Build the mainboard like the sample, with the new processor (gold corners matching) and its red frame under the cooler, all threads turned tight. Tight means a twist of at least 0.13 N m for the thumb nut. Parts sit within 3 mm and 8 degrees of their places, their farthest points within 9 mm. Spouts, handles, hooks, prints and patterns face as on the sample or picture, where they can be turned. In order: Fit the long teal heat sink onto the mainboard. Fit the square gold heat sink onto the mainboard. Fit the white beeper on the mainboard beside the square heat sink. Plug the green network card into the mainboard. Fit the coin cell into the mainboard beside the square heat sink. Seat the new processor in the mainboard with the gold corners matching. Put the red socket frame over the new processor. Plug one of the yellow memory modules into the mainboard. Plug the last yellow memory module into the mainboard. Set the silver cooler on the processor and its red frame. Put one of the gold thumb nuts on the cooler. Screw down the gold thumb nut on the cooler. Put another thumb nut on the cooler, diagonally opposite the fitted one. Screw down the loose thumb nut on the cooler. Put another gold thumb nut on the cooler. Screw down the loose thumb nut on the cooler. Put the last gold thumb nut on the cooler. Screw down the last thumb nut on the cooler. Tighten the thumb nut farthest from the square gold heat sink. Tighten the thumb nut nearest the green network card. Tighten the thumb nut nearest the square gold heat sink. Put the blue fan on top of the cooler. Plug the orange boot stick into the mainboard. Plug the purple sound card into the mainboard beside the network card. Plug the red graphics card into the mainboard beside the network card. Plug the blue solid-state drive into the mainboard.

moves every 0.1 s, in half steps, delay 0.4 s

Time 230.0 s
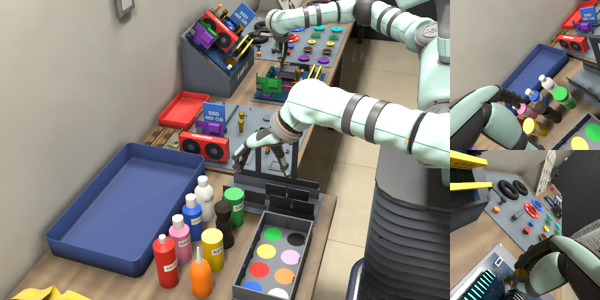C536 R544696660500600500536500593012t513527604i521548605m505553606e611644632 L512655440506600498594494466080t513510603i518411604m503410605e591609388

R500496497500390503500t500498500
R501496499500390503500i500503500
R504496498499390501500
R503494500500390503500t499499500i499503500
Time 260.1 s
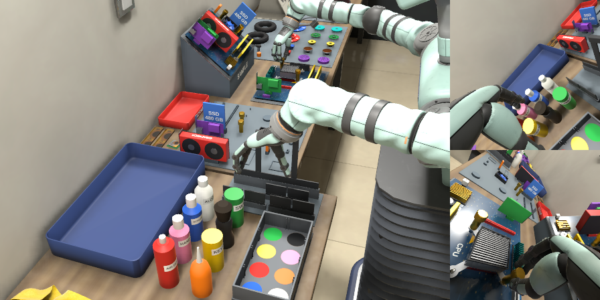C536 R544697660500600499422499437013t513524605i521549606m506550606e621653636 L512655441506600498594494466080t513510603i518411604m503410605e591609388

R500498500499604501500t503516495m499490496
R500496500500606500500i497493497
R500496503501608501500t507515496i498494498
R502496504501608501500t509515495m499488494
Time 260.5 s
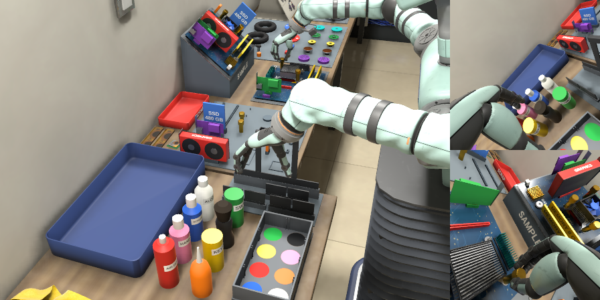C536 R544697660501600500400501506011t511526604i521548605m506551606e637644639 L513654440505600498594494466080t513510603i518411604m503410605e591609388

R503496505501610501500
R504496504501610501500e414508480
R507496504501610499500t502507498i499500500m500493498
R510496504501608499500t494498500i501503501m500500501
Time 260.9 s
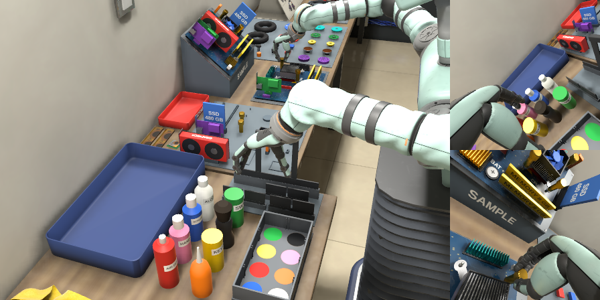C536 R544697659501600499434501575009t507527604i520544604m506552606e633642639 L512655440506600498594494466080t513510603i518411604m503410605e591609388

R510496501t493496501i501504501m500501500
R508496499500474500500t495496500i501506501m500501499
R507498498497414500500t497497500i501505501m500502499
R507498498499394499500t498498500i500504501m500503500
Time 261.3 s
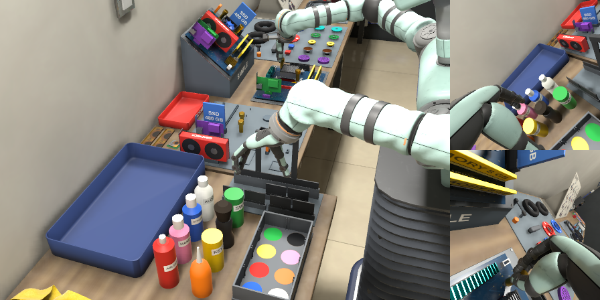C536 R543697660500600500510500599004t515530603i519540603m506552606e616643635 L512655440506600498594494466080t513510603i518411604m503410605e591609388

R504500498500390500500t501495500i501511500m500504500
R503500497497390500500t502496500i500512500e575486515
R501498496497390500500t503497500i499511500
R501496496499390501500t502501500i499504500m500500499
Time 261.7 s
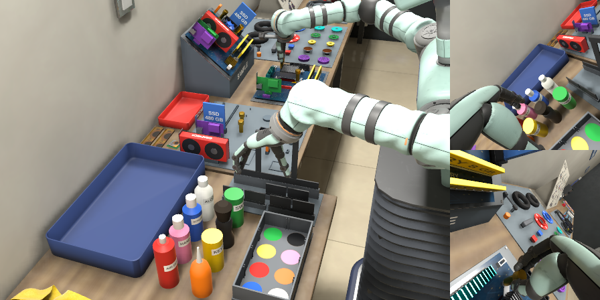C536 R544696660500600500506500600014t510524604i520546604m506554606e618644635 L512654440506600498594494466080t513510603i518411604m503410605e591609388

R504494498497390503500i500499500
R503494500497394503500i500498500
R501494501499396504500t501505500i500497500m500495500
R501496501499394504500i500496500
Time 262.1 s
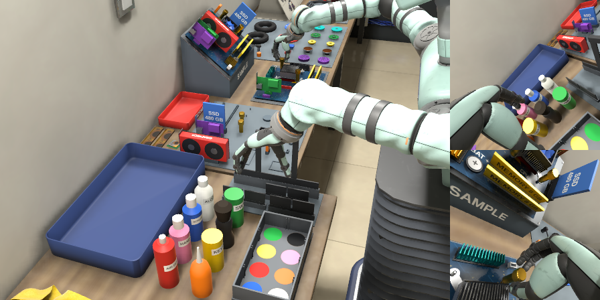C536 R544697660502600500431501573026t511520604i520558605m506558606e634641639 L512654440506600498594494466080t513510603i518411604m503410605e591609388

R503496500499392501500m500495500
R501496499499392501500t500503500i500496500m500495500
R501496496499432501500t500503500i500496500m500495500
R501496496500518500500t500499500i500496500m499500500
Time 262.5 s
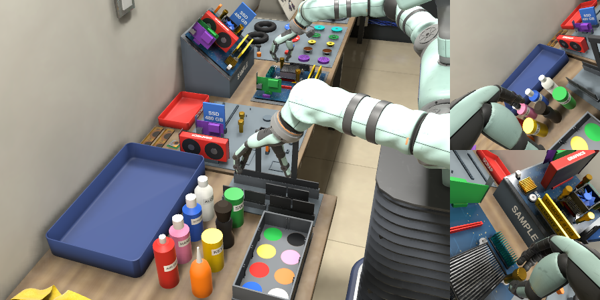C536 R544697660501600500400501501022t512522604i520557605m506556605e636645639 L512654440506600498594494466080t513510603i518411604m503410605e591609388

R503494497501584499500i500496500e581486521
R504494498503606500500i500496501
R501496499501608501500t501506499i499499500m500495499
R499498499501608501500t501512497i499496498m500492497
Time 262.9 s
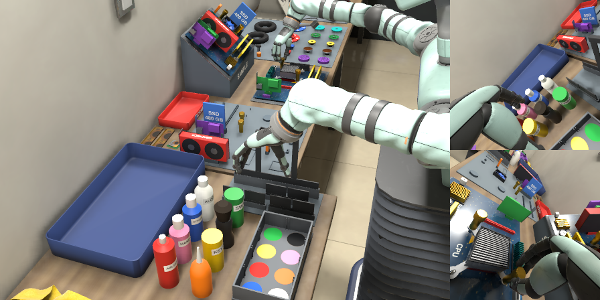C536 R544697660500600499423499436014t513525605i520552605m506551606e621653636 L512655441506600498594494466080t513510603i518411604m503410605e591609388

R499498499500608500500t502517495i498494497m500490496
R500498500500608503500i499494497
R500496503503610503500t504516495m499490496
R500496503501610501500
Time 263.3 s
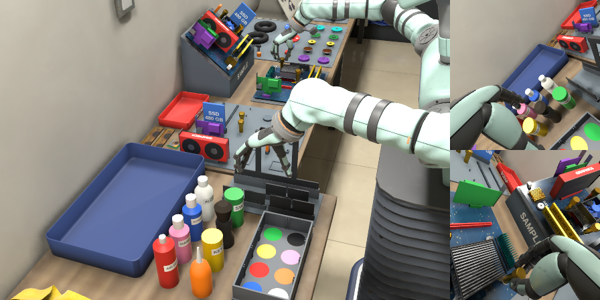C536 R545697660501600500400501502014t513525604i520550606m505552606e637646639 L513654440505600498594494466080t513510603i518411604m503410605e591609388

R500496503501608501500t507513496i499497499
R501496501501608501500t509515495
R500496500501608499500t506508498i499498499m500496498
R497496500501608499500t501500500i500499500m500502501
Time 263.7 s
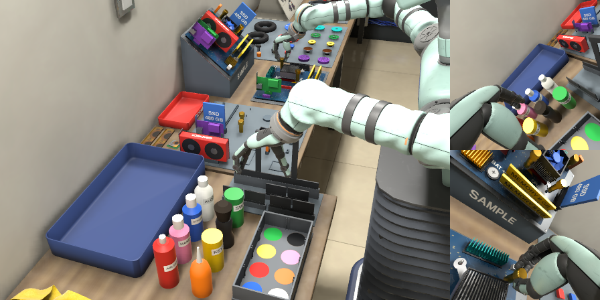C536 R544697660501600499433501574010t509527604i520548604m505551606e634642639 L512654440506600498594494466080t513510603i518411604m503410605e591609388

R496496499503568500500t501498501i500500499m500505502
R496496496500482500500t503498501i500501500m500505501
R500498497499418499500t503498500i500502500m500504500e561494525
R504496498499396501500t502498499i500503500m500503499
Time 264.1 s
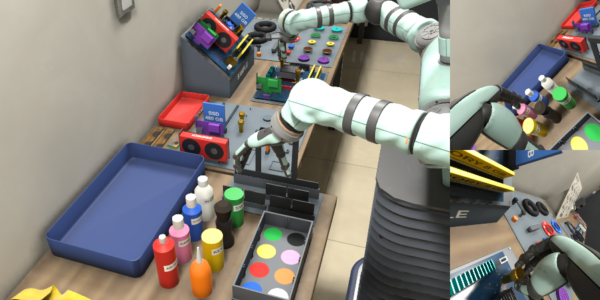C536 R545697661500600499508501600007t506528603i520549605m504546604e618645635 L513654441505600498594494466080t513510603i518411604m503410605e591609388

R504496498499392501500t501496500i500504500m500504500
R503496497499392501500m500503500
R501498499499392501500t502498500i500503500m500503500
R501498499499390501500t503500501i500503501m501502500
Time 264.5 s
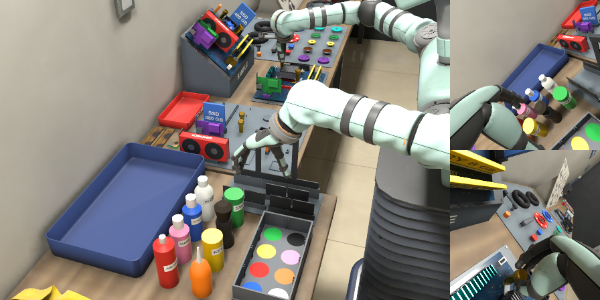C536 R544697660501600500507500600014t506525604i520550604m504553606e617645635 L512655440506600498594494466080t513510603i518411604m503410605e591609388

R503496497499392501500t504500501i500503501m501501500
R503496500499394501500
R503496503499392501500t503505500i500496500m500495500
R501496501497392503500t502507500
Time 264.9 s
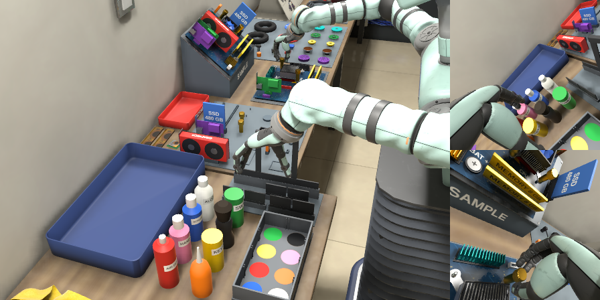C536 R544697660501600500432501574021t508521604i520554604m504556605e634643639 L512654440506600498594494466080t513510603i518411604m503410605e591609388

R503496500499392501500i500495500m500495500
R503496500499392501500t500501500i500495500m500495500
R501496499499412501500i500495500m500495500
R501498496500454500500t500505499i499498499m500498499
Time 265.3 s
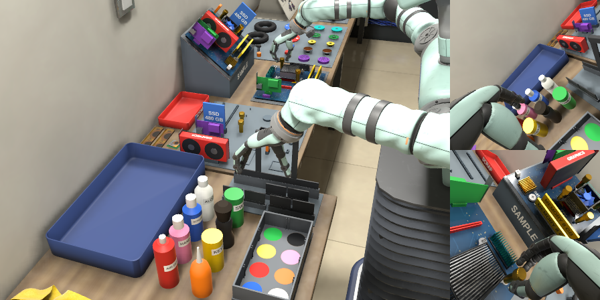C536 R544697660501600501400501501022t511522605i520556605m505557605e637646639 L513654440506600498594494466080t513510603i518411604m503410605e591609388

R504496496t501513496i499497498m500498498
Rt502519494i498495498m500496497
hold
R500496497501522499500i499493498m500493497
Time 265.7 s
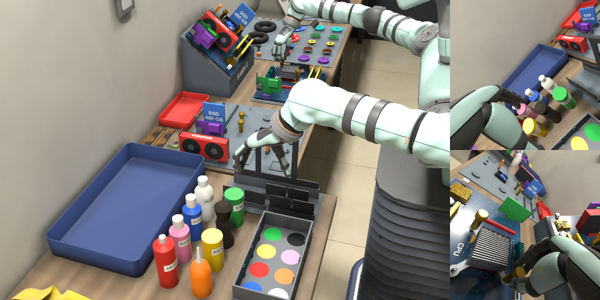C536 R544697660499600499427499432013t513525605i521551606m505551606e618654635 L512654441506600498594494466080t513510603i518411604m503410605e591609388

R500496497501564499500e579488525
R501496496501596501500
R501496496501606501500
R499496499500608500500t506516494i498495498
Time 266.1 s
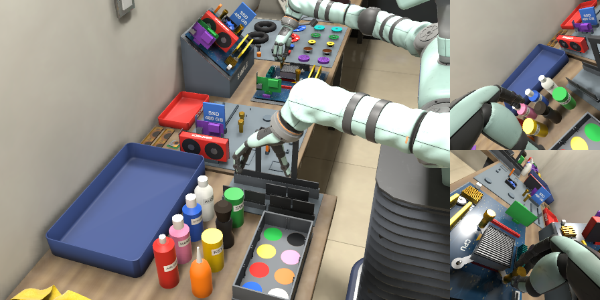C536 R545697660500600499431499428011t512528604i520551605m505551605e616654634 L513654441506600498594494466080t513510603i518411604m503410605e591609388

R499496499499608501500t509514496i498497499m499493497
R498496496500606503500t511515495i498495498m499493497
R498494496501608501500t513515495
R497494497501608501500t514515495i498493497
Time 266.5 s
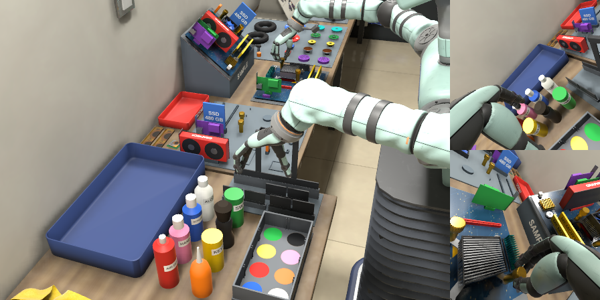C536 R545697660501600501402501482010t508528604i521549605m506552605e634648639 L513654440505600498594494466080t513510603i518411604m503410605e591609388

R496494496501608501500t515513496i498492497
R494494495503610500500
R494492495501610499500t508512496m500497499
R492492493501608498500t508509497i499494498m500499500
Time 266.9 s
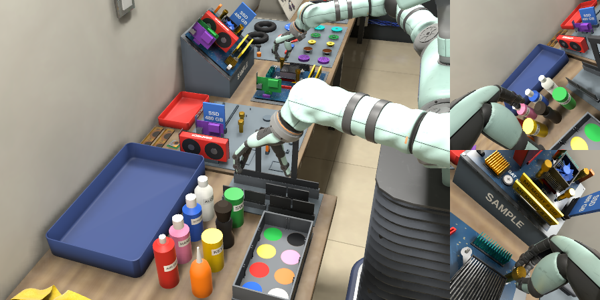C536 R545697660501600499419501559007t505531603i520551605m505549604e637641639 L512654441506600498594494466080t513510603i518411604m503410605e591609388

R493494496501608499500t507500500i500499500m500504501
R494492495503566497500t508489503i501506501m500509502
R493492493501482499500t508484504i501509501m500511502
R493494493500418500500t510482505i501509501e560496523
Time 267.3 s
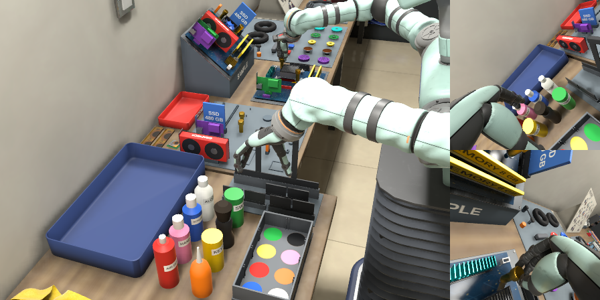C536 R545697661500600499488501599000t506535602i519549604m505545603e623644637 L513654441505600498594494466080t513510603i518411604m503410605e591609388

R497496497501394499500t512486503i500505501e578492526
R503496500501390499500t506494500i500502500
R506494500500392500500t501500500
R506494500500392500500t498503499
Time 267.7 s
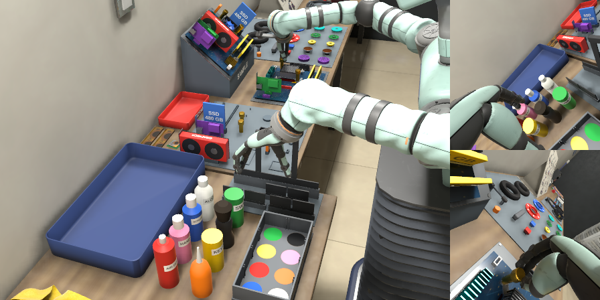C536 R545697660499600500526501597010t504530602i520553605m505553604e614645634 L512654440506600498594494466080t513510603i518411604m503410605e591609388

R504496498500390500500t498503500
R503496500500390500500
R503496503500392500500
R503496503500392500500t500505500i500496500m500495500
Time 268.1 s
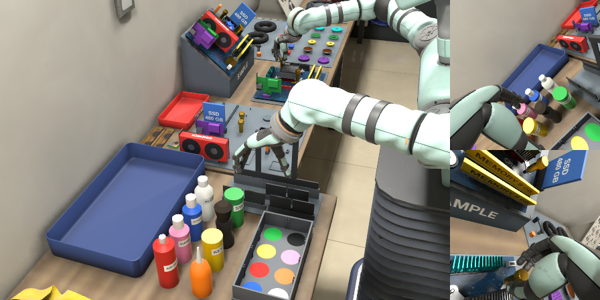C536 R544697660500600500449500586026t515519605i520557605m505557605e631643639 L512654440506600498594494466080t513510603i518411604m503410605e591609388

R501496501499392501500t500505500
R503496500499390501500t500505500i500495500m500495500
R503496500500390503500t500505500i500495500m500495500
R501496499499432501500t499500500i500495500m500495500
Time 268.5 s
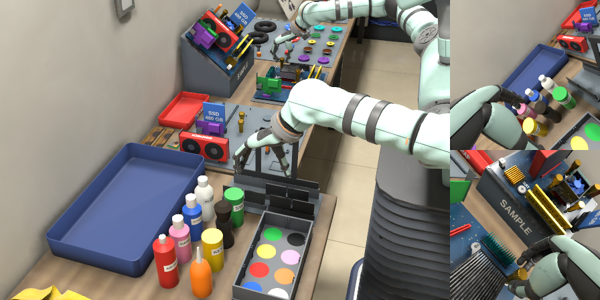C536 R544697659501600500402501522024t513521605i520557605m505557605e638643639 L512654440506600498594494466080t513510603i518411604m503410605e591609388

R501496496500518500500t500501500i499500500m500499500
R503496497501584499500t500508498i499498499m500499499e582472522
R504496498501606499500t501516495i499497498m500497498
R503496497500608500500t503519494i499494498m500494497
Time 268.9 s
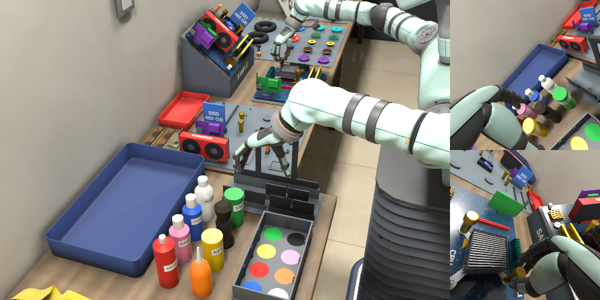C536 R545697660500600500418500443014t513526605i520552605m505552605e624653637 L512654441506600498594494466080t513510603i518411604m503410605e591609388

R498498496501604501500i499493498
R497498497501604501500i499492498m500491496
R497496497501606501500t508516495i499493498
R497496500501608501500t511516495i499495498m499490496
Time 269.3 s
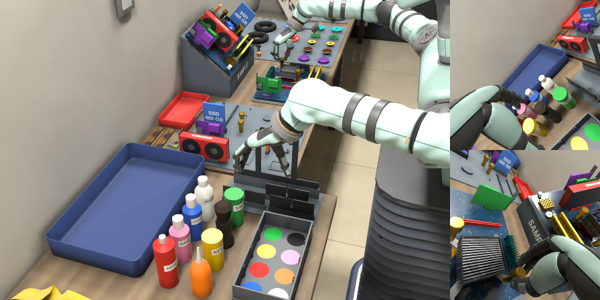C536 R545697660501600500402501482012t511527605i520551605m505551605e634648639 L513654441505600498594494466080t513510603i518411604m503410605e591609388

R497496500501610501500t513516495i498495498
R499494499501610501500
R497494497503610500500t515515495i498493498m500495498
R494494498503608500500t509508498i499495499m500499500
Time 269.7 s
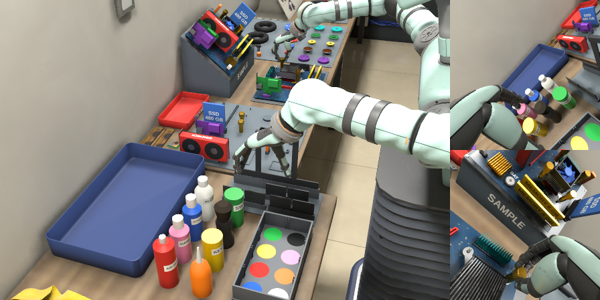C536 R544697660501600500418501557009t506529604i521549605m506551605e636641639 L512654440506600498594494466080t513510603i518411604m503410605e591609388

R493494496503608500500t501499500i500499500m500503501e399502464
R493494496503574500500t499495501i501502500m500504501
R493494496503492500500t500494502i501503500m500504501
R497494497503422500500t503495501i500503500m500503500
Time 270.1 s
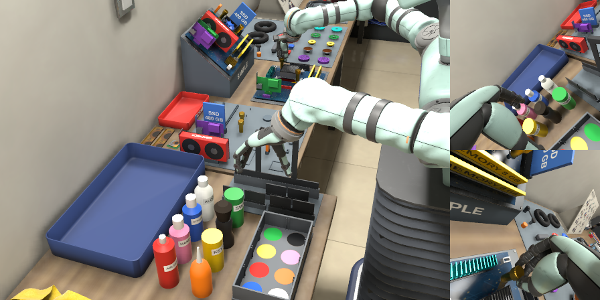C536 R545697661500600498486502599002t506533603i520550605m505544603e623644637 L513654441505600498594494466080t513510603i518411604m503410605e591609388

R499494499501396501500t504495501i500503500m500502500
R501494499500392500500t506493501i500505500m500505500
R501496499500392500500t509493501i500504500m501506500
R500496497500392500500t509494501
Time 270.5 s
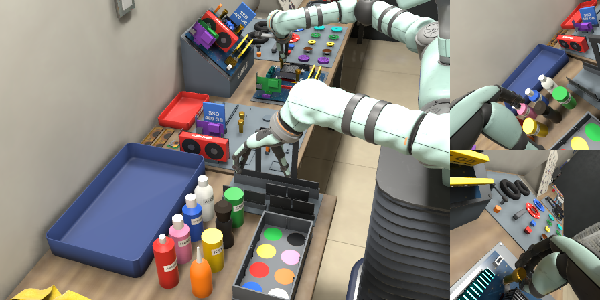C536 R544697660500600499528501596007t501531602i521551605m505550604e613644633 L512655440506600498594494466080t513510603i518411604m503410605e591609388

R503496497499392501500t505498500
R504496498499394501500t502500500
R504494501500396503500i500501500
R503496503499396501500t500504500i500497500m500497500
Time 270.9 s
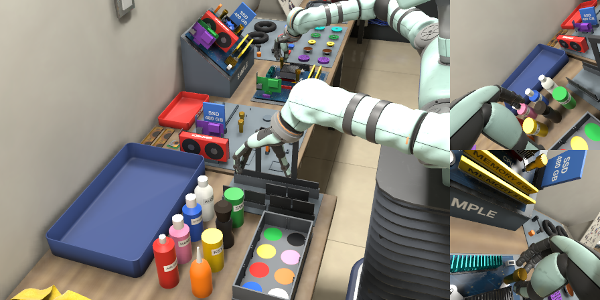C536 R544697660501600500450501587019t507523604i521555605m505555605e630643638 L512654440506600498594494466080t513510603i518411604m503410605e591609388

R501498501499396501500i500496500m500496500
R503498500499392501500t500504500
R504496498500392500500t500503500i499496500m500496500
R503496497500418500500t500503500i499496500m500496500
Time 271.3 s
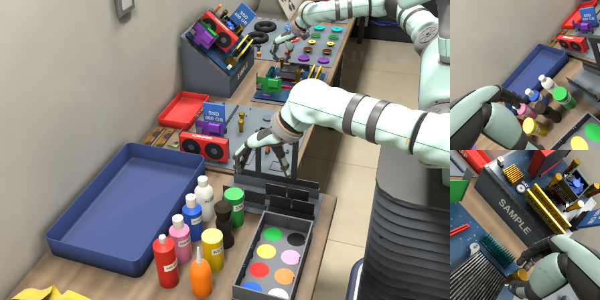C536 R544697659501600501403501524024t512521604i520556605m506558605e638643639 L512654440506600498594494466080t513510603i518411604m503410605e591609388

R501496496500500500500t500503500i500496500m500496500
R501496496501574499500t500498500i500501500m500496500
R504496498501602499500m500496500
R501496499501608501500t501506498i499497499m500499499
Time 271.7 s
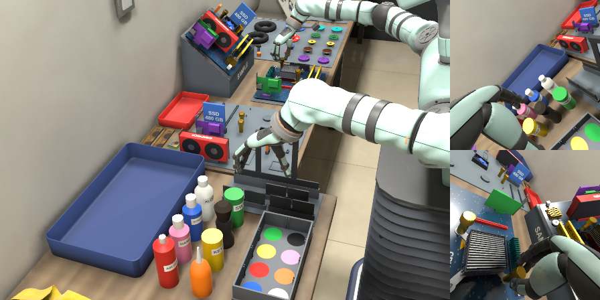C536 R545697660500600500415500447016t513525604i520553605m506554605e625652637 L512654441506600498594494466080t513510603i518411604m503410605e591609388

R500498497501608501500t501512497i499493498m499495497
R500498497500606500500t502518495i499491497m499493496
R499496499500608500500t503516495i499493498m499492496
R500496500501610501500
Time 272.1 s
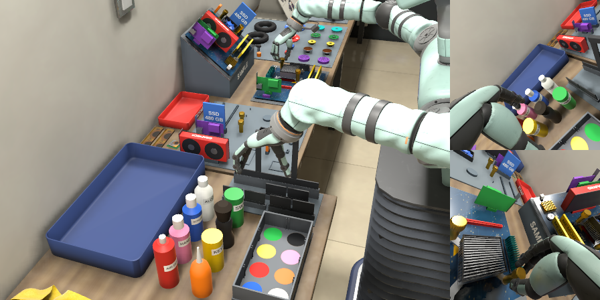C536 R544697660501600500403501478015t512524604i520552605m506551606e633649639 L513654440505600498594494466080t513510603i518411604m503410605e591609388

R499496501503610503500t507514495m500491496
R500496503504610501500t509514496
R502496504503610500500
R502496504501608499500t507509498i499497499m499494498
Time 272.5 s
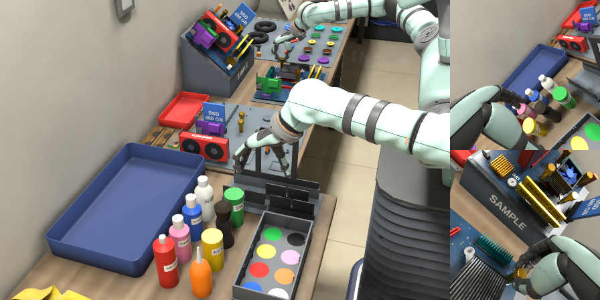C536 R544697660502600499416502555010t509527604i520548604m505552605e637642639 L512654440506600498594494466080t513510603i518411604m503410605e591609388

R501496501501608499500t502502500i500499500m499499500
R501494501504596498500t501500500i500501500m500502500
R500494500504554498500t501499500m500503500
Rt501498500i500502500m500503500
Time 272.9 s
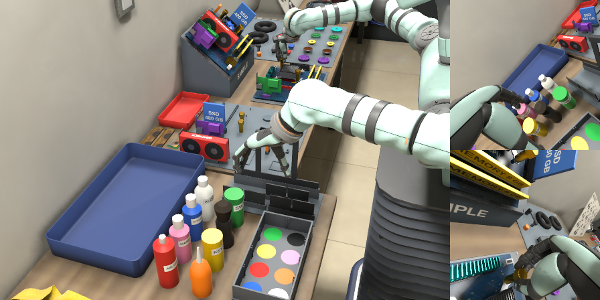C536 R544697660500600499484501599009t506527603i520547605m506551605e623645637 L512654440506600498594494466080t513510603i518411604m503410605e591609388

R503494500500504500500t501498500i500502500m500503500
Rt501497500i500503500m500503500
hold
R501498499t503499500i500505500
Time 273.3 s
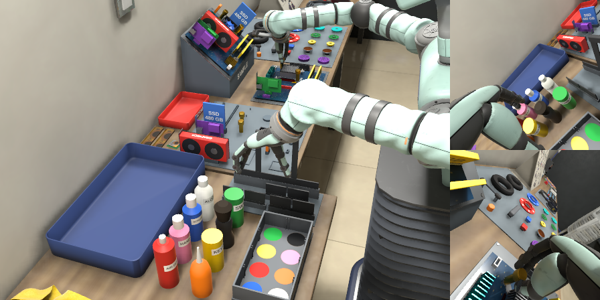C536 R544697660500600500546500589013t505526604i521549605m505553605e608646631 L512655440506600498594494466080t513510603i518411604m503410605e591609388

R501498499500486500500t504499500m500501500
R501498499500446500500t505499500i500504500
R503498500500410500500t504499500
R504496498500394500500t502499501
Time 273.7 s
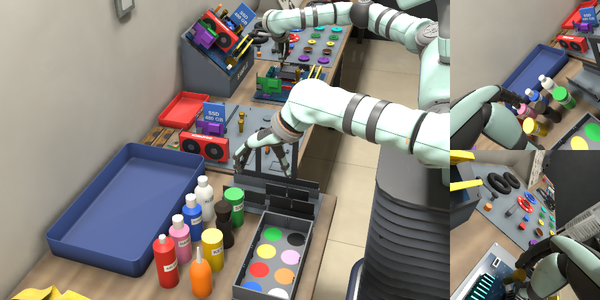C536 R544697660500600500547500588019t506523604i521552605m505556605e607645631 L512654440506600498594494466080t513510603i518411604m503410605e591609388

R504496498499392501500t501500501
R503496497499392501500e578484518
R501496499499392501500
R501496499499390501500
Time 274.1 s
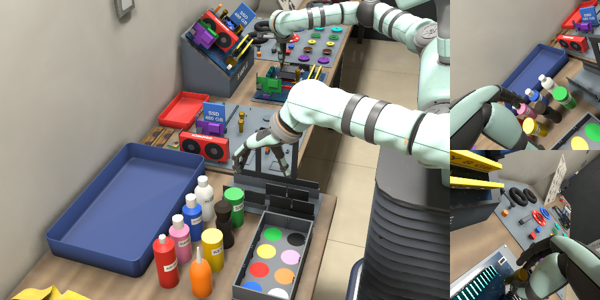C536 R544697660501600500512500599022t511522604i521556605m505557605e616646635 L512655440506600498594494466080t513510603i518411604m503410605e591609388

R504496498499392501500
R504496501500392503500
R503496503500392503500t501504500i499498500m500497500
R503496503499392501500t501505500i499497500m500495500
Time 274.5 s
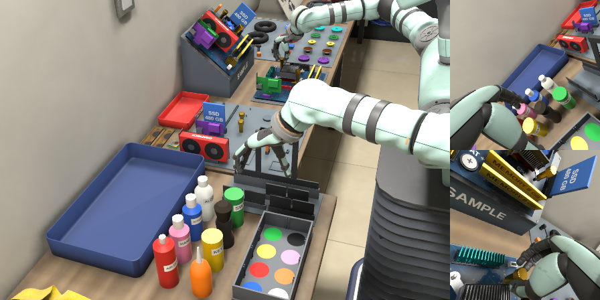C536 R544697660501600500435501576023t512522605i521556605m505557605e633643639 L512654440506600498594494466080t513510603i518411604m503410605e591609388

R503496500499392501500t500505500i500497500
R501498499499392501500t500505500i500497500m500495500
R503498497500418500500t500499500i500497501m500495500
R501496496500500500500i500497501m500495500
